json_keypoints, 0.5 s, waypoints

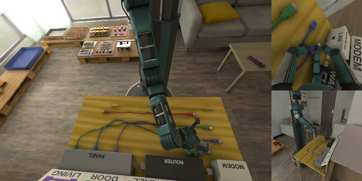R 343 514 20, -17 77 -62, 78 48 39, 13, tips 0 -17 152, 8 5 153, -15 9 153. Base. Camera 574 367 684, -42 -39 -82, -57 82 -10
{"arm": {"points": [363.2, 422.1, 93.8, 330.3, 506.4, 13.4, 356.2, 522.4, 26.3], "thumb": [0.0, -17.5, 151.9], "index": [8.5, 4.9, 152.8], "middle": [-15.0, 8.7, 152.8]}, "base": [0.0, 0.0, 0.000]}

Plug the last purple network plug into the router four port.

{"arm": {"points": [363.2, 422.0, 93.0, 335.3, 509.4, 15.0, 351.0, 519.1, 22.8], "thumb": [0.0, -6.3, 146.9], "index": [-7.2, -4.2, 142.8], "middle": [1.5, -0.6, 143.5]}}
